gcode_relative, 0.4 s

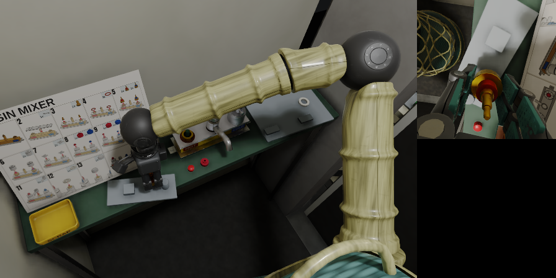R 527 141 57, -2 -2 -100, 100 4 -2, 42. Base. Camera 147 155 832, 50 -22 -84, -29 -95 8

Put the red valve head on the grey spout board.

G91 G1 X1.1 Y0.0 Z4.2 A-1.3 B1.0 C0.1 S32.4
